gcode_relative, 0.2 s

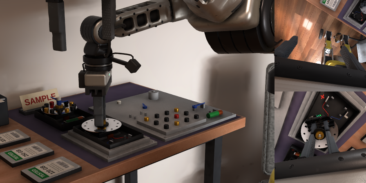R 460 48 902, 0 0 -100, -52 85 0, 28. L 298 271 1142, 0 0 -100, 0 -100 0, 110. Base. Camera -190 824 1266, 55 -79 -28, -82 -57 -1

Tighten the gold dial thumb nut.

T1 G91 G1 X0.0 Y0.0 Z0.0 A0.0 B0.0 C1.3 S28.0
